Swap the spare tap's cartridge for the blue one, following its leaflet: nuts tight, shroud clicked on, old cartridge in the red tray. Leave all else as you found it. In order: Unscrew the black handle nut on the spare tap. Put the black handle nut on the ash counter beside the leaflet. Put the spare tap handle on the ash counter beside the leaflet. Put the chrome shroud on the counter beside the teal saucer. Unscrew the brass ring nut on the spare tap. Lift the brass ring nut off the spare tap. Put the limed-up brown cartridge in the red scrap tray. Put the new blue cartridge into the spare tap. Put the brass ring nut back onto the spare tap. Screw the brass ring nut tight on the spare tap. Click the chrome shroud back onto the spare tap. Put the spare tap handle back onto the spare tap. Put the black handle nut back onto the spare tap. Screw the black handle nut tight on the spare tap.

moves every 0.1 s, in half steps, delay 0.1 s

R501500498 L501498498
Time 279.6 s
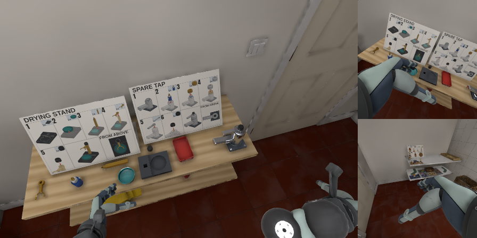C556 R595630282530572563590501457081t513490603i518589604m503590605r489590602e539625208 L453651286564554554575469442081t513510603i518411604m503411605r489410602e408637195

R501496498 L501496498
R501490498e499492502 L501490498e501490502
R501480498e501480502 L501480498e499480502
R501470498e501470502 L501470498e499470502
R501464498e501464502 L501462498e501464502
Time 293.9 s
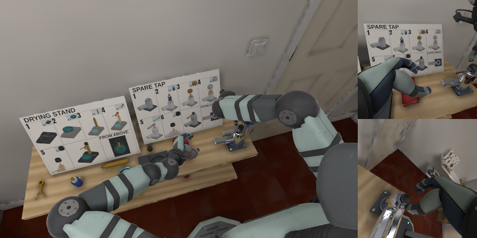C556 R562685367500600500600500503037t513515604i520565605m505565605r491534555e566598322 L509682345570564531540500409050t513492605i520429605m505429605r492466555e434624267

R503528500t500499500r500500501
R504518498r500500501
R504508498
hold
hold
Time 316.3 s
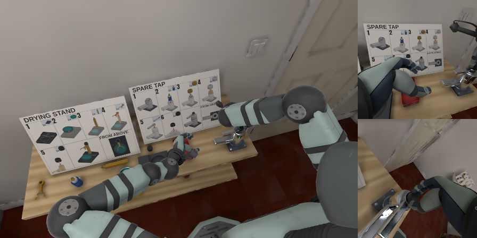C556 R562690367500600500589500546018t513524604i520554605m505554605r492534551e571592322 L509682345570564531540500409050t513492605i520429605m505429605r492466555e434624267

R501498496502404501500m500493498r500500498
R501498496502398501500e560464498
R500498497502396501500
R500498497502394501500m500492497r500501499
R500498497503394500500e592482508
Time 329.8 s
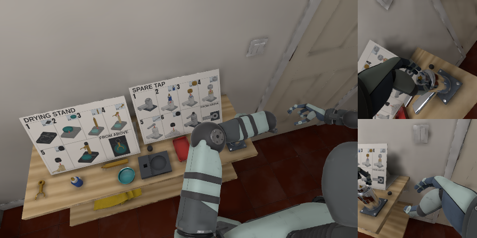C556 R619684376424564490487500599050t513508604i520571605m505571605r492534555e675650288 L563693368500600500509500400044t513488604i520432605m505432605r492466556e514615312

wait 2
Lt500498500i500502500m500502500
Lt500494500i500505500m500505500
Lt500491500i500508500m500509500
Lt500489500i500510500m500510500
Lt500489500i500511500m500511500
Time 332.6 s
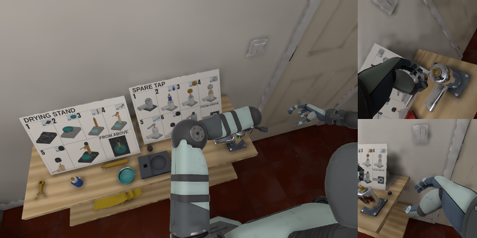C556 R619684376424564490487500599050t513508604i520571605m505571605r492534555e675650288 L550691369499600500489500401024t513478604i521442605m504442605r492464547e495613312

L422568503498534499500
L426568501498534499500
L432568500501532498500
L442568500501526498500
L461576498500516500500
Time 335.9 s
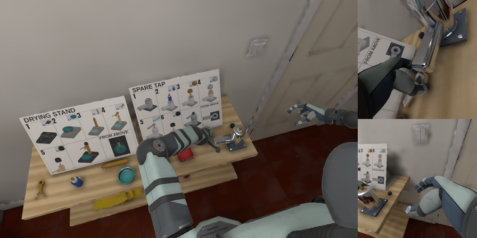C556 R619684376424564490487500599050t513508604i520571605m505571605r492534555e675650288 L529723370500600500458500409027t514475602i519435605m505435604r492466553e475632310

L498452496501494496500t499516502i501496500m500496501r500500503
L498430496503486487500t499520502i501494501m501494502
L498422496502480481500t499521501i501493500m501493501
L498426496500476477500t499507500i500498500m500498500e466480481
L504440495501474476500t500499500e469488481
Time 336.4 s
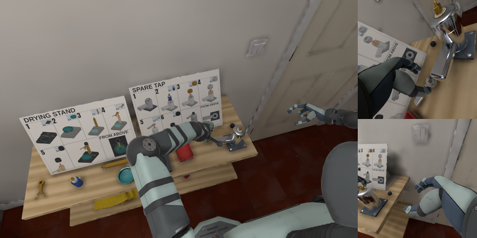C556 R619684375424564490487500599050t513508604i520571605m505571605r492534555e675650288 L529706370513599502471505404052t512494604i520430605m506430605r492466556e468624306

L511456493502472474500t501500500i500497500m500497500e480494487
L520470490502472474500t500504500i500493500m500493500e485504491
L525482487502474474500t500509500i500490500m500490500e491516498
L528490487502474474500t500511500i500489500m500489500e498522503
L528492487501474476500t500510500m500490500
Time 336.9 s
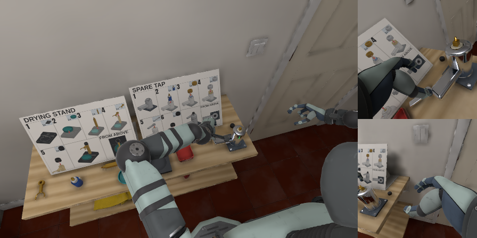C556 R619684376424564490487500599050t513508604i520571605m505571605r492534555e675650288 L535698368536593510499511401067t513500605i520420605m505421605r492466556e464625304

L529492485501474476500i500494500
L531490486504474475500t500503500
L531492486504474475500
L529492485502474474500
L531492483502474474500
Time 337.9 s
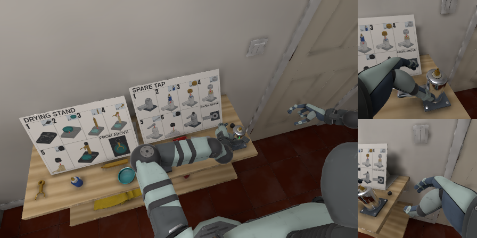C556 R619684376424564490487500599050t513508604i520571605m505571605r492534555e675650288 L553693362563568538550502414080t513507604i520414605m505414605r492466556e471640308

L513494493502488491500
L504498495501494496500
hold
hold
hold
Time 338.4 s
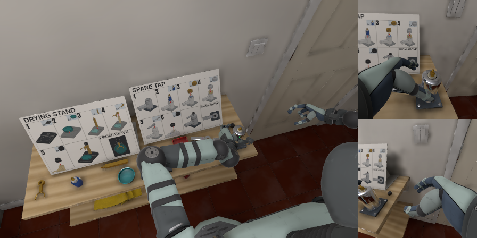C556 R619684376424564490487500599050t513508604i520571605m505571605r492534555e675650288 L555693362564564542555500416080t513507604i520414605m505414605r492466556e473643309

hold
L503504502t500498500m500502500
L510510510t500497501
L518518516t500486502i499506501m500507500r500500498
L521524522t500500499i500502500m500501500r500501500
L521524519t500494500i500502500m500504500r500500499
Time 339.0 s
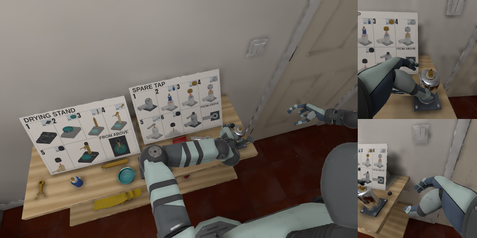C556 R619684376424564490487500599050t513508604i520571605m505571605r492534555e675650288 L558696365564565542555500416068t513499606i520418606m505419605r492466555e478643310

L519520515t500507499i500498499m500497500r500500501
L514512508
L508508503t500505499
hold
hold
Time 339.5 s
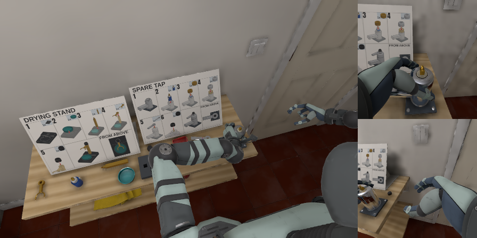C556 R619684376424564490487500599050t513508604i520571605m505571605r492534555e675650288 L562700369564565542555500416076t513505605i520417605m505416605r492466556e482644312

hold
Lt500497500i500504500m500503500
Lt500493500i500507500m500507500
Lt500490500i500510500m500510500
Lt500489500i500510500m500511500
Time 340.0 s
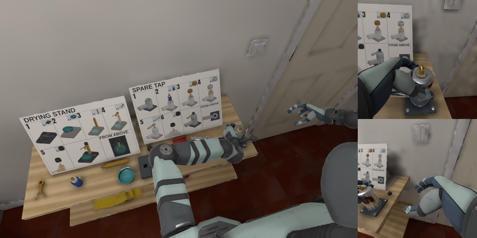C556 R619684376424564490487500599050t513508604i520571605m505571605r492534555e675650288 L562700369564565542555500416063t513499605i520424605m505423605r492466556e482644312

Lt500489500i500511500m500511500
Lt500496500i500501500m500501500
Lt500485499i500505500m500505499r500500498
Lt501471495i499511499m500511497
Lt502464492i499516498m499516496r500500497
hold
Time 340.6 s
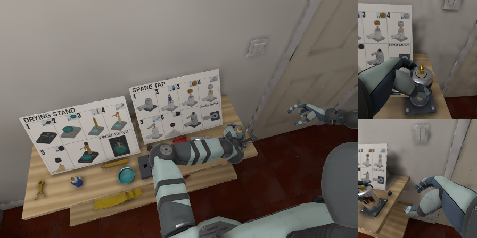C556 R619684376424564490487500599050t513508604i520571605m505571605r492534555e675650288 L562700368564565542555500416051t513493604i520430605m505429605r492466554e482644312

L496496499t503463490i498519497m499519496r500500498
L496492499r500500498
L496486499r500500498
L497480498r500500498
L497474498
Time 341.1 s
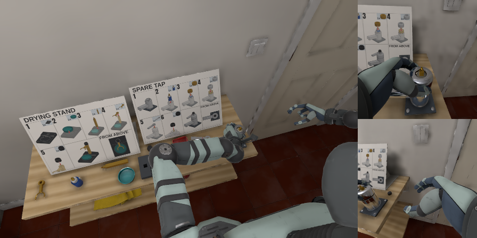C556 R619684376424564490487500599050t513508604i520571605m505571605r492534555e675650288 L562698368564565542555500416050t513492605i519430605m504429605r492466550e482644312

L498462499r500499498
L498452499
L497448498t502465491i499518497m501518496r500499498
L498452496
L500462497e502498501
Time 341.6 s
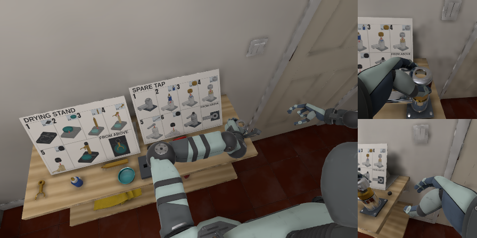C556 R619684376424564490487500599050t513508604i520571605m505571605r492534555e675650288 L562686369564564542555500416050t513492605i520430605m505429605r492465548e481641312

L500474497t502467492i499517498m500517496r500499499
hold
L500496497
hold
hold
hold
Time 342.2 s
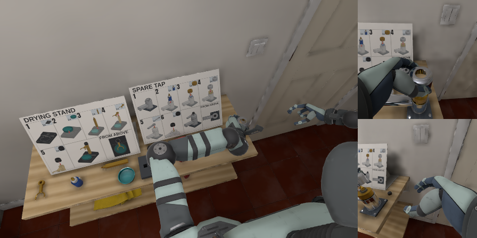C556 R619684376424564490487500599050t513508604i520571605m505571605r492534555e675650288 L562683369564564542555500416050t513492605i520430605m506429605r492464547e481641312

hold
hold
L500498497
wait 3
L493482492500492500500
L479468488500484500500
L446484478500486500500
L413508468500492500500e433514476
L397520463500494500500e409516464
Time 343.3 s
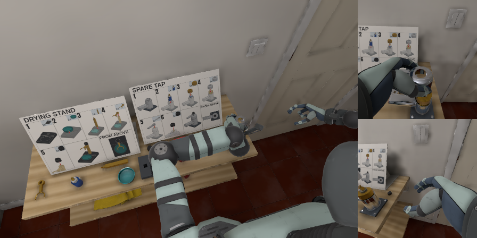C556 R620684376424564490487500599050t513508604i520571605m505571605r492534555e675650288 L554680366560565547562500421050t513492605i520430605m506429605r492464547e476643310

L394522463e402510449
L397522463500496500500
L400522463
L401522464500498500500
L399522464500498500500
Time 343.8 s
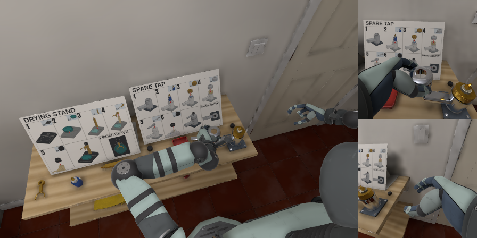C556 R619684376424564490487500599050t513508604i520571605m505571605r492534555e675650288 L525687357558565549565500424050t513492605i520430605m506429605r492464547e448644290

L397520463501496498500e418506383
L397520463501496498500e434510380
L397522463e451504384
L399522464500498500500e462498389
L400520465500496500500e476496400
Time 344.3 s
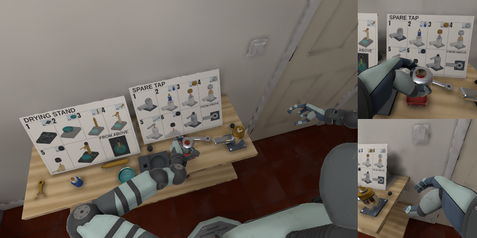C556 R619684376424564490487500599050t513508604i520571605m505571605r492534555e675650288 L497693347557565551567500426050t513492605i520430605m506429605r492464547e431644259

L397522466500496500500
L396524465501496498500
L397522463501496498500
L399522464500496500500
L397522466500496500500
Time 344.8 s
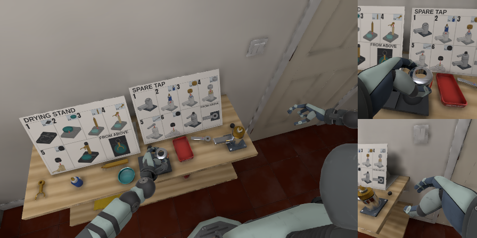C556 R619684375424564490487500599050t513508604i520571605m505571605r492534555e675650288 L468700338555564553570500428050t513492605i520430605m506429605r492464547e429641235

L400524465500496500500
L399524464500496500500
L399522464500496500500
L399520464500496500500
L397522463500496500500
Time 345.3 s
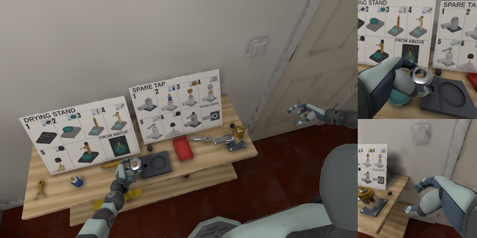C556 R619684376424564490487500599050t513508604i520571605m505571605r492534555e675650288 L440706329553564555572500431050t513492605i520430605m506429605r492464547e430638225

L400522465500496500500t503467492i498517497
L400524465500496500500
L402524467500494500500
L424534471500488500500
L449542481502484501500
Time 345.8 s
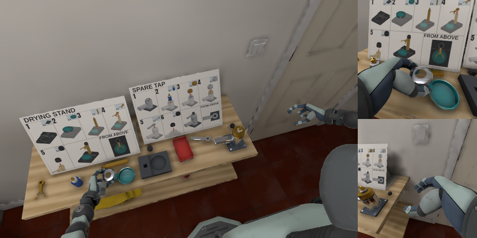C556 R619684376424564490487500599050t513508604i520571605m505571605r492534555e675650288 L413713320550564558576500434050t513492605i520430605m506429605r492464547e430640226

L473538489500488503500
L494528495499494502500
L501520498500496500500
L501512498
L501506498
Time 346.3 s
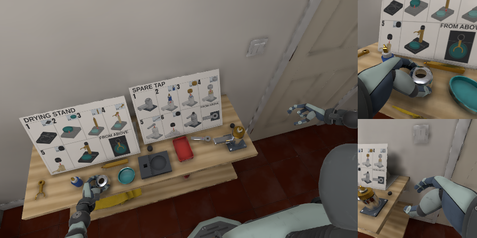C556 R619684376424564490487500599050t513508604i520571605m505571605r492534555e675650288 L407722318545564562580500440050t514492605i520430605m506429605r492464547e429643231

Lt502467493i498516498m499515497
hold
hold
hold
R490498497497506498500t500497500i500502500m500503500 L501504498498502499500t501483498i499508499m500508499
R481496495494514495500t500494500i500506500m500506500 Lt500499500i501500500m500501500
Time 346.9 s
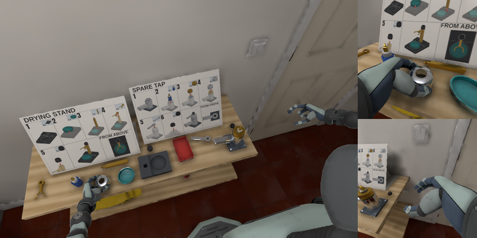C556 R618684375424565491489501599051t513508604i520571605m505571605r492534555e675650288 L407722318545564562580501440051t514493605i520430605m506429605r492464547e429643231

R471496492490522490500 Lt500501500i500499500m500499500
R462496491488528486500
R457496490488530486500 Lt500499500i499499500m500498500
R457496490488530486500 Lt500499500i500498500
R457494490488530486500 Lt500503500i500495500m499493501
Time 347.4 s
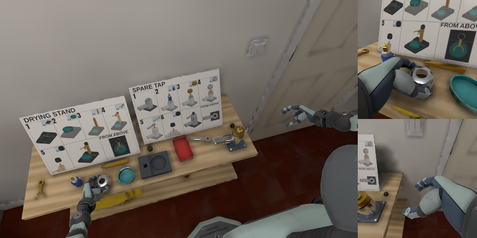C556 R609684374432573502515511598061t512503604i520576605m505576605r492534555e675647290 L408722318546564561580501440055t514496604i520428605m507428604r492464547e429643232

R456494491487530487500 L501500498t499507500i500492500m499489501r500501504
R456496491487530487500 L501488498t499510499i500490500m498484500r500502505
R457496490485530486500 L501470498i500492500m497482499r500502506
R457496490485532486500 L503448500500508500500t499504500i500495500m499492500r500501505
R459496488487530487500 L509436502500514500500t500501500m500501500
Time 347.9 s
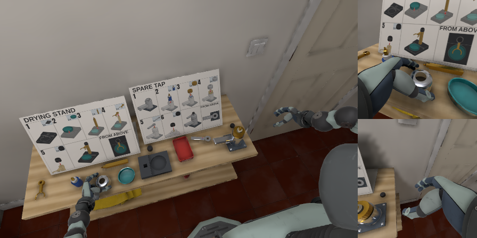C556 R597684372445583511545518587061t512503604i520576605m505576605r492534555e666617309 L408716318547565560579500438081t513506604i520416605m504409605r492466553e430640227

R457496490487530487500 L540444511501516498500t500501500i500498500m501503500r500500502
R459498491487532487500 L574460519501516498500t500501500i500499500m501503500
R458498492488532486500 L592470526500514500500m500502500
R458498492487530485500 L599472526500514500500
R458498492485530486500 L600472525500514500500
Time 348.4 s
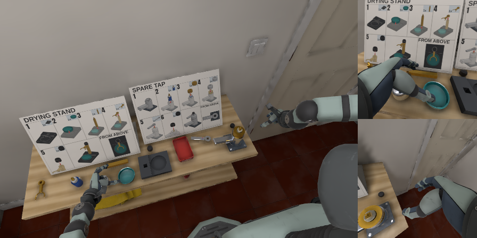C556 R586684370461591514570519568061t512503604i520576605m505576605r492534555e633594326 L427705324555564553569500428080t513507604i520415605m505414605r492466555e431637221

R458496492485532486500 L600474525500512500500
R459496491488532486500e385480514 L600474527500512500500
R461498492488530486500e386482503 L600474527500514500500
R459498494485530486500e390488495 L599474526500514500500
R459498494485530486500e395498492 L599474526500512500500
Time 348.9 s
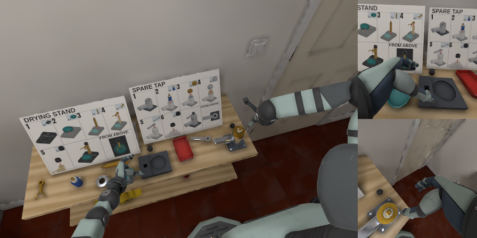C556 R574683368479597512590515542061t512503604i520576605m505576605r492534555e602589329 L454699331561564546560500420080t513507604i520415605m505414605r492466555e430638225

R462498493488530486500e397506489 L600472527500512500500
R462498493488530486500e400514485 L599474526500512500500
R462500493487530485500e399524483 L600474525500512500500e495512555
R464504495485528486500e405534482 L599474526500512500500
R475518496489526489500e423546491 L599476526500512500500
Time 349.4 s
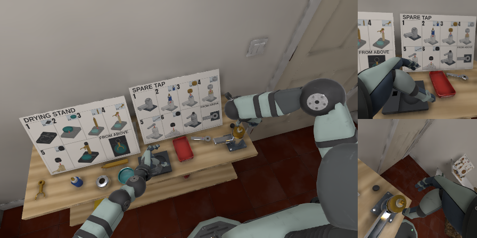C556 R563683366495600504599504513061t512503604i520576605m505576605r492534555e574593325 L481692338566565538551499414080t513507604i520415605m505414605r492466555e428640239

R491530498492522491500e443550499 L598472528502512501500
R501524498495512494500 L600474527500512500500
L597474525500512500500
R504500498 L579478519500510500500
L555484510500508500500
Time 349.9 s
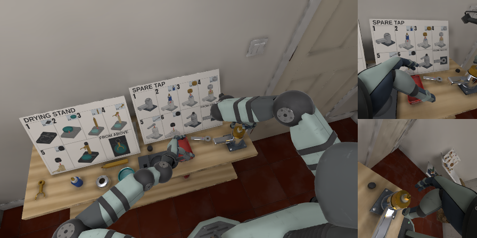C556 R562688366500600500600500502061t512503604i520576605m505576605r492534555e567600324 L506685345570564531541500409080t513507604i520415605m505414605r492466555e431640261

L528492504
hold
L503498500
L503498500
hold
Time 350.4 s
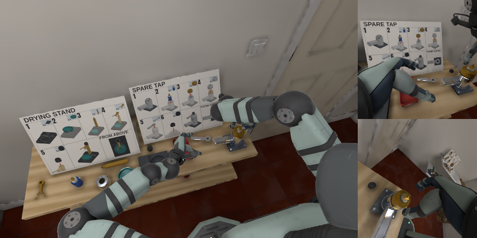C556 R562688366500600500600500503061t512503604i520576605m505576605r492534555e567600324 L510684346571564530539500408080t513507604i520415605m505414605r492466555e432640264

hold
hold
hold
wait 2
R507500498 L504500501
hold
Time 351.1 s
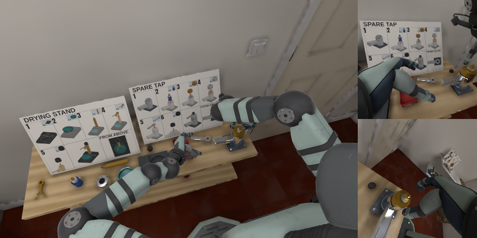C556 R562688366500600500600500503061t512503604i520576605m505576605r492534555e567600325 L510685346571564530539500408080t513507604i520415605m505414605r492466555e432640264

R506500499
hold
hold
R503508500t500501500i500499500m500499500
R503518500
R503530502
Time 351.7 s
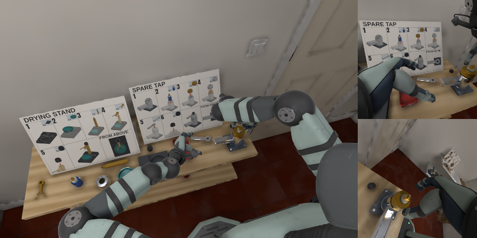C556 R562690366500600500600500503060t512503604i520576605m505576605r492534555e567601325 L510685346571564530539500408080t513507604i520415605m505414605r492466555e432640265

R504540505
R502540504
R503532500
R504522498
R504512498
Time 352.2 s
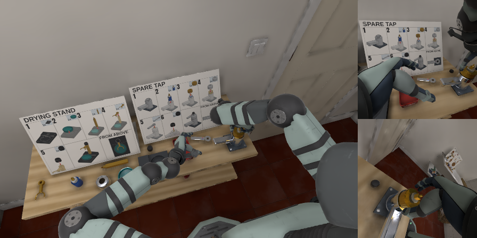C556 R562699367500600500600500503059t512504604i520576605m505576605r492534555e566608328 L510685346571564530539500408080t513507604i520415605m505414605r492466555e432640265

hold
hold
Rt500503500i500497500m500498500
Rt500507500i500493500m500495500
Ri500491500m500492500
Rt500506500i500494500m500493500
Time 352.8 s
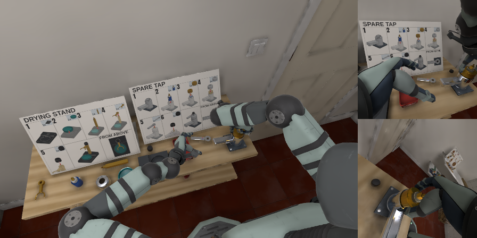C556 R562700367500600500600500503052t512507604i520571605m505572605r492534555e566608328 L510685346571564530539500408080t513507604i520415605m505414605r492466555e432640265

Rt500500501i500495500m500495500
Rt500501500i500499500m500498500
Rt501510500i500496500m500497500
Rt501519498i499493500m500494499r500500498
R501500498500496500500t501525496i499490499m500491498
R503500500500474500500t501523496r500500497
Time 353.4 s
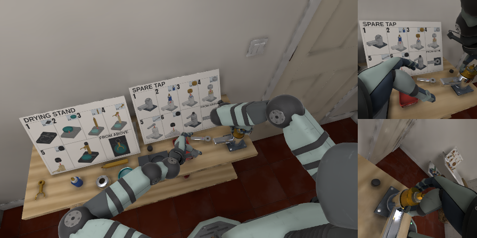C556 R562700367500600500600500503045t513510605i520567605m505567605r492534554e566608328 L510685346571564530539500408080t513507604i520415605m505414605r492466555e432640265

R504500498502448501500t501523496i499488498m500489497
R504498498502422501500r500500498
R501498498500404500500r500500498 L504498498
R501498498500398500500r500500498
R502498497502398501500
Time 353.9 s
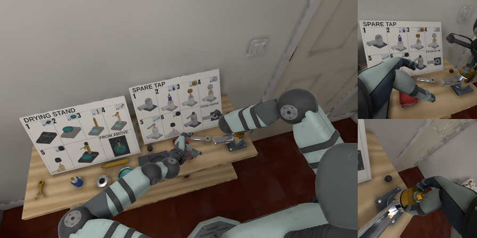C556 R562700368501600500577500564044t513510605i520566605m505567605r492534551e572596325 L510685346571564530539500408080t513507604i520415605m505414605r492466555e432640265

R501498496502398501500r500500498
R501498498502398501500
R501498498502404501500
R502496497503412500500r500501499e582486515
R503496500503414500500
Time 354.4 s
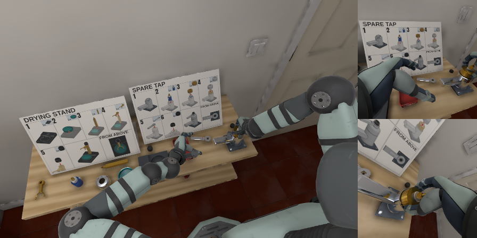C556 R562700368500600499493501600044t513510605i520566605m505567605r492534548e590588327 L510685346571564530539500408080t513507604i520415605m505414605r492466555e432640264

R503496500503414500500
R504496501502412501500r499501499
R503496502502404501500
R503496502503398500500
R503496502503394500500
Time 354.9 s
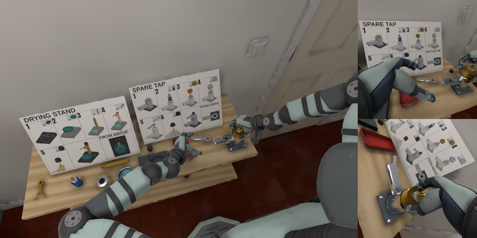C556 R562700367501600499420501560044t514510605i520567605m506567605r491535547e612592331 L510685346570564530539500408080t513507604i520415605m505414605r492466555e432640264

R503496502503394500500
R503498502502396501500
R503498502502396501500t499522495r500501500
R503498502503394500500
R503498502501394498500
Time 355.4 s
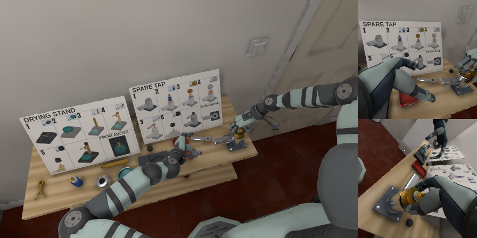C556 R562700367500600500406500466044t514511605i520567605m506567605r491536547e607602338 L510685346570564530539500408080t513507604i520415605m505414605r492466555e432640264

R505498504501396498500
R505498504501396498500
R504498501502394497500t498521496i499487498
R504498501502394497500
R503498502501396498500
